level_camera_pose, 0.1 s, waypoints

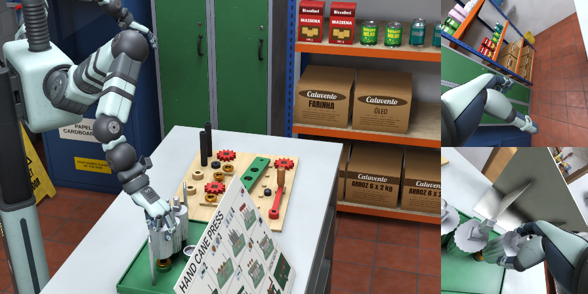R -168 876 1234, -2 100 1, 80 2 -60, 45, tips 14 10 105, 20 68 105, 6 67 105, -8 37 47. L -312 766 2247, 0 100 0, -87 0 -50, 81, tips 13 10 103, 18 -89 104, 3 -89 105, -11 -90 102. Base. Camera 1013, -1 47 88, 100 3 0
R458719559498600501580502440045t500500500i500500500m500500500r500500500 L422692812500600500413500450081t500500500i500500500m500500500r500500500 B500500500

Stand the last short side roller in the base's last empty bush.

R458719559498600500581502441030t504546482i497474494m498477491r500499500
